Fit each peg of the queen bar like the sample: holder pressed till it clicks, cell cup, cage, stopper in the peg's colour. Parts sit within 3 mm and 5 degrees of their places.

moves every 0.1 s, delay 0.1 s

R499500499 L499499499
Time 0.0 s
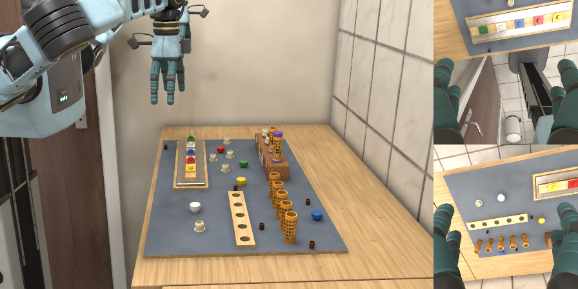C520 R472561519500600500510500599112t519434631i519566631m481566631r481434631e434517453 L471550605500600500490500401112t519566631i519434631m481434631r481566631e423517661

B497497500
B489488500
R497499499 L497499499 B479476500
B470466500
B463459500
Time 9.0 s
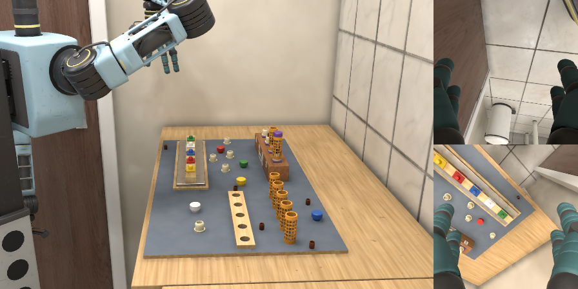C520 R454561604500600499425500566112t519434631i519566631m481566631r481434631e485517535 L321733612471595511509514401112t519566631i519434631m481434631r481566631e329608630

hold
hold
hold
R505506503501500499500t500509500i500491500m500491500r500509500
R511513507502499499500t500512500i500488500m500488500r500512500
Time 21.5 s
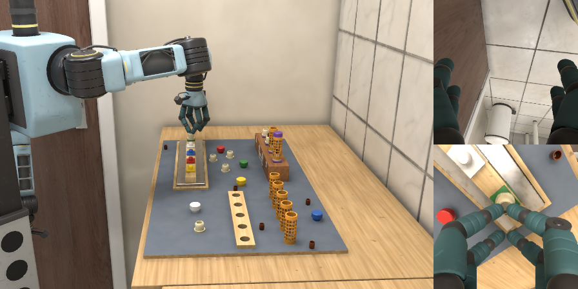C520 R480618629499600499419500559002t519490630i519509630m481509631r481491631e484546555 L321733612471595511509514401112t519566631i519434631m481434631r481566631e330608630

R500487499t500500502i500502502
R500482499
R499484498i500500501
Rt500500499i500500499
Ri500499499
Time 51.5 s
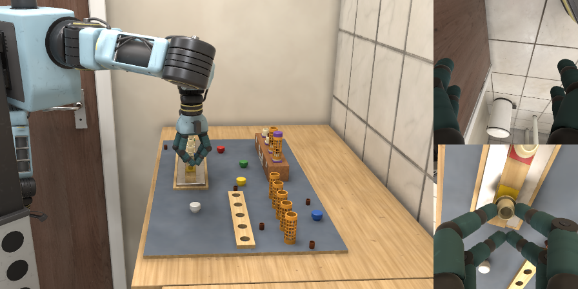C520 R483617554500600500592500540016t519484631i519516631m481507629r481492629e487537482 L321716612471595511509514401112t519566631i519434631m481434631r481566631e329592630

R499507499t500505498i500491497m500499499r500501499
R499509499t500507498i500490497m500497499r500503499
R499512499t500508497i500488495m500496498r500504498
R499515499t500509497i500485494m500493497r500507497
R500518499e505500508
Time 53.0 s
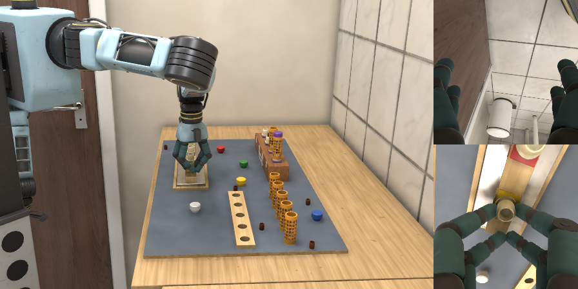C520 R483622554501600501592499540015t519485630i519516631m481507628r481493628e488538484 L321716612471595511509514401112t519566631i519434631m481434631r481566631e329592630

Rt500504499i500494498m500498499r500502499
R499498499t500499500i500500499m500501500r500499500
Rt500497500i500502500m500503500r500497500
Rt500495500i500504500m500505501r500495501
R499494499t500493500i500507500m500511501r500489501
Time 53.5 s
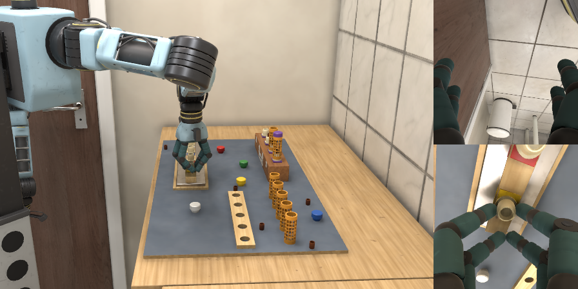C520 R483622554501600500592499540018t519483631i519518631m481508628r481492628e488538484 L321716612471595511509514401112t519566631i519434631m481434631r481566631e329592630

R500486499t500495500i500506500m500512502r500488502
R503477493499505500500i500503500m500510502r500490502
R509471481497513499500m500507501r500493501
R515473469495521499500m500504501r500496501
R521483458494527499500
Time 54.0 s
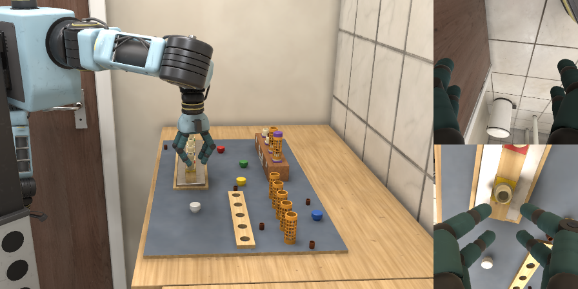C520 R485614551501600499595499532031t519477631i519524631m481522631r481478630e486537480 L321716612471595511509514401112t519566631i519434631m481434631r481566631e329592630

R525495453493531499500
R527504451492532500500
R527508451492532500500
R527510451492532501500
R527510452492533501500
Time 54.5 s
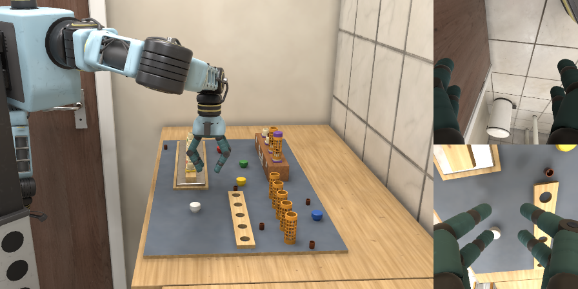C520 R496613531498599489599500487031t519477631i519524631m481523631r481477631e476536468 L321716612471595511509514401112t519566631i519434631m481434631r481566631e329592630

R527511452493533502500
R527511453493532502500e492502494
R528511453493532503500e496503497
R529510454493532504500e500502500
R529510454494532505500e504501504
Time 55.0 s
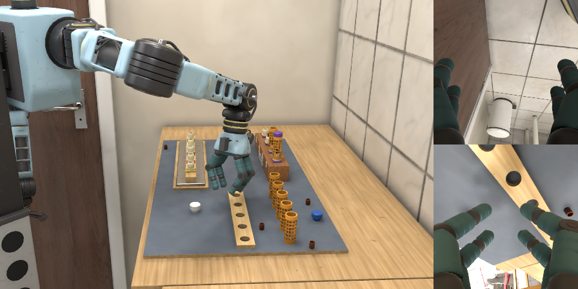C520 R509618511487597482582500442031t519477631i519524631m481523631r481477631e472537464 L321716612471595511509514401112t519566631i519434631m481434631r481566631e329592630

R529510456495531505500e507501506
R528510457495531505500
R525509462496527504500
R519507470497521503500
R513504481498513501500
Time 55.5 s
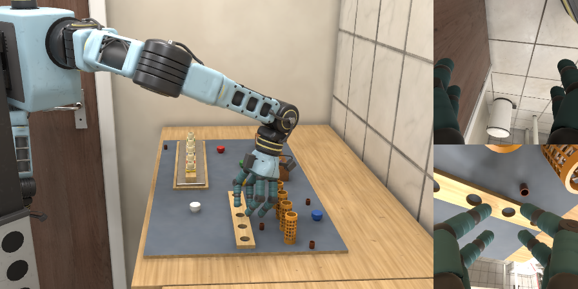C520 R521622492471594485548501412031t519477631i519524631m481523631r481477631e476537467 L321716612471595511509514401112t519566631i519434631m481434631r481566631e329592630

hold
R501500497
hold
R498499500500500500500
hold
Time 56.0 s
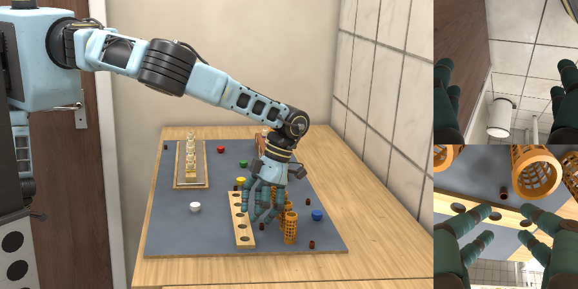C520 R523623489469594486540500408031t519477631i519524631m481523631r481477631e478537469 L321716612471595511509514401112t519566631i519434631m481434631r481566631e329592630

hold
R499510501t500511500i500489500m500489500r500511500
R499519502
R499519502t500505500i500495500m500498500r500505500
R499512502t500503499i500494498m500493498r500506498
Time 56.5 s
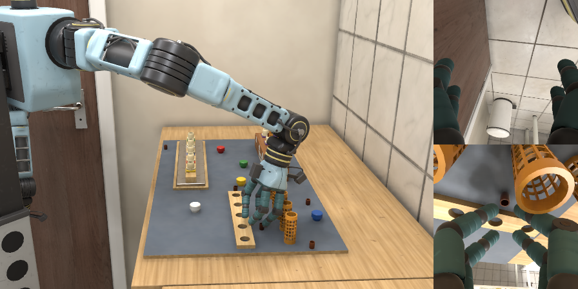C520 R523626489469594486540500408016t519485631i519517631m481516631r481484631e479537471 L321716612471595511509514401112t519566631i519434631m481434631r481566631e329592630

Rt500502500i500497500m500497500r500503500
Rt500502500i500497499m500495499r500504499
Rt500504499i500494498m500494498r500506498
hold
Rt500505498i500493498m500495498r500505498
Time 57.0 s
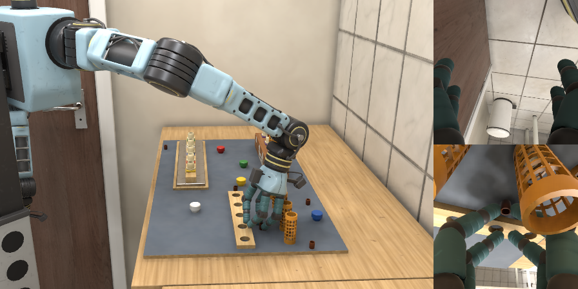C520 R523630490469594486540500408009t519488631i519513630m481510630r481490630e480538472 L321716612471595511509514401112t519566631i519434631m481434631r481566631e329592630

R498498500
R497490503500498500500
R493482508500495500500
R485478522500488500500
R476479535500481500500
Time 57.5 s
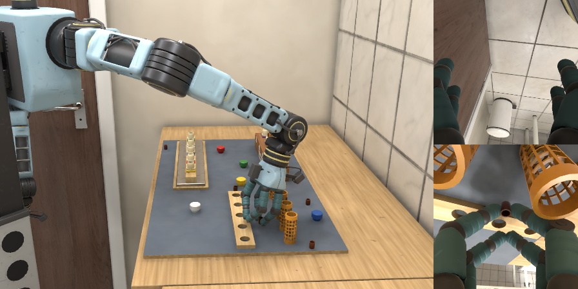C520 R523627491469594486542500409007t519488630i519512630m481507629r481493628e479537471 L321716612471595511509514401112t519566631i519434631m481434631r481566631e329592630

R469482545500476500500
R466484549500473500500
R465485551500473500500
R466486552500473501500
R466486552500473501500
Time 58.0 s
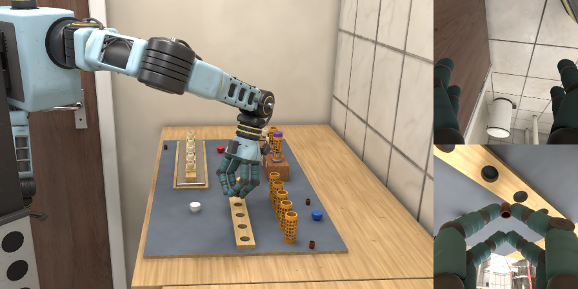C520 R511619508476594476570499429007t519488630i519512630m481507629r481493628e477536469 L321716612471595511509514401112t519566631i519434631m481434631r481566631e329592630

R466486552500473501500
R466486552500473501500
R466486552500473501500
R466486552500473501500e524496537 Le500500499
R466486552501473501500e524494543
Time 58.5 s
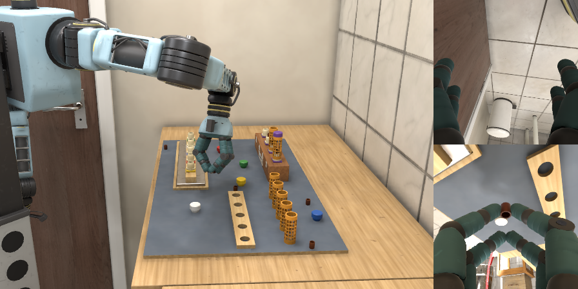C520 R497613530488594468593499462007t519488630i519512630m481507629r481493628e485537478 L321716612471595511509514401112t519566631i519434631m481434631r481566631e329592630

R467487551501473500500
R469489548500475500500
R475497539500480500500
R482505527500486501500
R490507514501493501500
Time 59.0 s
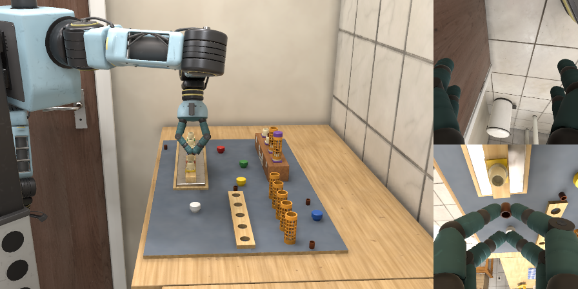C520 R483609553502594465600499502007t519488630i519512630m481507629r481493628e494535498 L321716612471595511509514401112t519566631i519434631m481434631r481566631e329592630

hold
hold
hold
hold
R500508500501500500500
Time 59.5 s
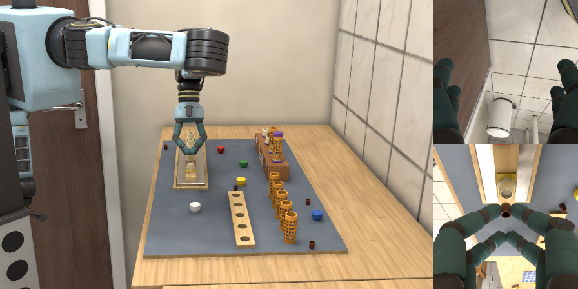C520 R481611555502594466600500506007t519488630i519512630m481507629r481493628e495535503 L321716612471595511509514401112t519566631i519434631m481434631r481566631e329592630

R500516499502500499500
R500518499
R500513498
R499507499
R499502499
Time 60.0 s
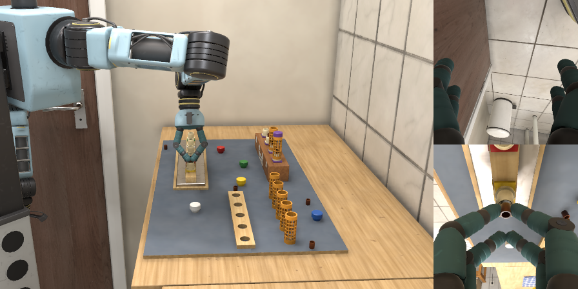C520 R482616555503594467600499506007t519488630i519512630m481507629r481493628e495537503 L321716612471595511509514401112t519566631i519434631m481434631r481566631e329592630

hold
hold
Rt500502500i500496499m500499500r500501500
Rt500501500i500501500m500501500r500501500
R499499499t500498500i500502500m500502500r500498500
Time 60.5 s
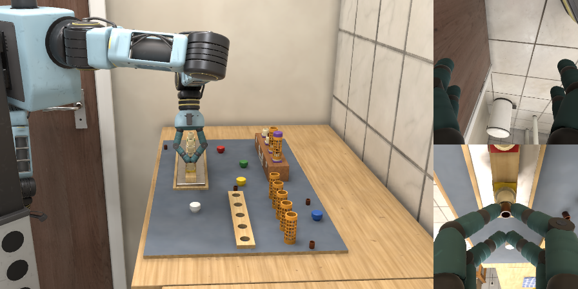C520 R482616555503594467600499506008t519488631i519512630m481507629r481493629e495537503 L321716612471595511509514401112t519566631i519434631m481434631r481566631e329592630

Rt500496500i500504500m500504500r500495500
Rt500489500i500510500m500511501r500488501
R500497500i500509500m500512501r500487501
R500490498m500510501r500490501
R503481495500498500500m500506501r500494501
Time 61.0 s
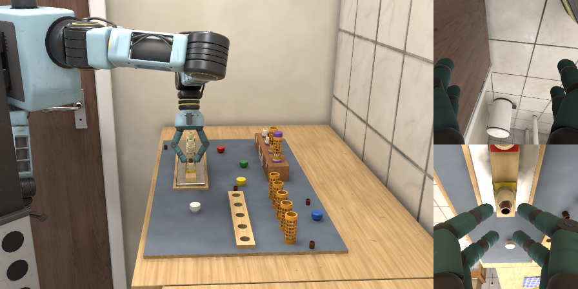C520 R482616555503594467600499506028t519478631i519522631m481518630r481482630e495537503 L321716612471595511509514401112t519566631i519434631m481434631r481566631e329592630

R513477482501493500500m500504501r500496501
R525477469501487500500
R534485457502483500500
R538493452502481500500
R540499450502481500500
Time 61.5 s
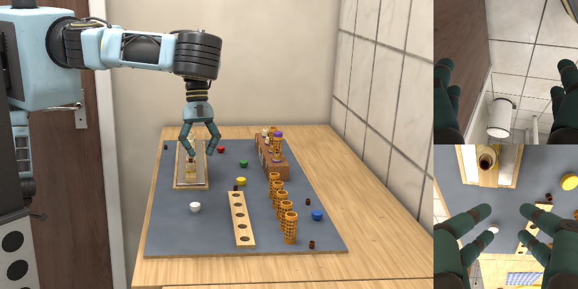C520 R489608547506595470598499518030t519477631i519523631m481523631r481477631e491535490 L321716612471595511509514401112t519566631i519434631m481434631r481566631e329592630

R541501450501481500500
R541501450501480500500
R541501450501480500500e464505462
R542501450502480501500e466506467
R541501450502480501500e469507474
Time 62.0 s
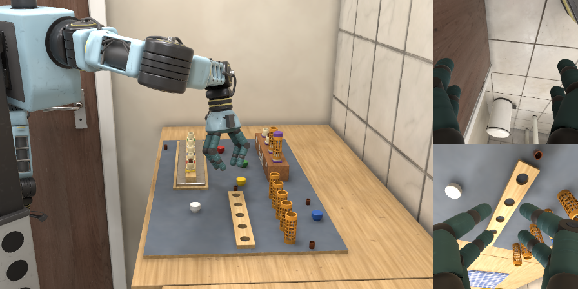C520 R507608526513596476589499546030t519477631i519523631m481523631r481477631e477536469 L321716612471595511509514401112t519566631i519434631m481434631r481566631e329592630

R541501450501480501500e474505480
R541501451501480500500
R541502451501481501500
R541501451501481501500
R541501451501480501500
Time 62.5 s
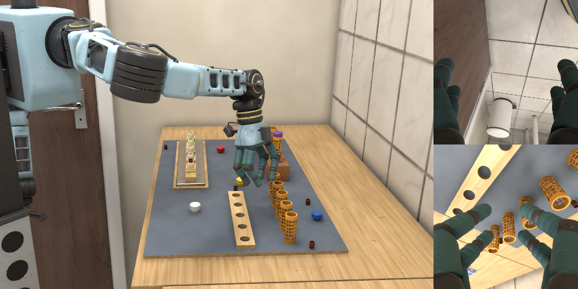C520 R526609505516597484572500569030t519477631i519523631m481523631r481477631e466538459 L321716612471595511509514401112t519566631i519434631m481434631r481566631e329592630

R541501451501480501500e498502499
R541501452501480501500e504504503
R541502452501481501500
R541505453501480501500
R539510455500481501500
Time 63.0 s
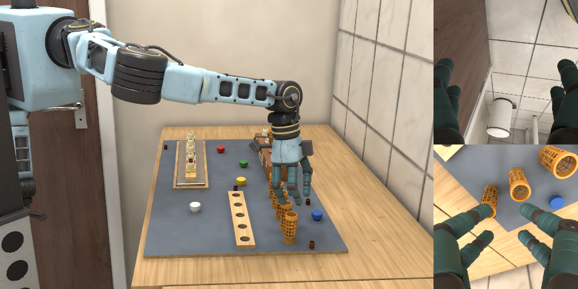C520 R546610483516598492546500589030t519477631i519523631m481523631r481477631e466539460 L321716612471595511509514401112t519566631i519434631m481434631r481566631e329592630

R531521464500484501500
R522531475500489500500
R512532486499493499500
R506527494
R501516498499499499500
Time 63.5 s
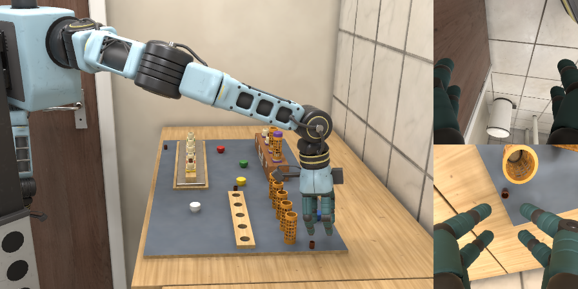C520 R557621470516599496528499596030t519477631i519523631m481523631r481477631e476538468 L321716612471595511509514401112t519566631i519434631m481434631r481566631e329592630

R499508500
hold
hold
hold
hold
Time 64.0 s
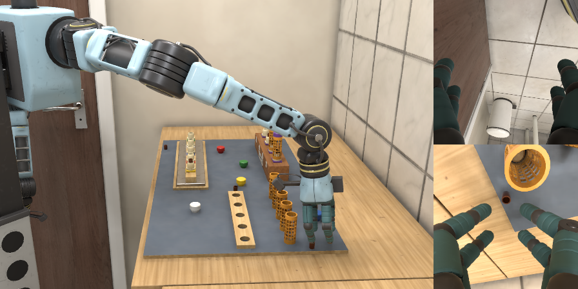C520 R557624470516599495528500596030t519477631i519523631m481523631r481477631e478538470 L321716612471595511509514401112t519566631i519434631m481434631r481566631e329592630

hold
R499498500
R499498501
hold
hold
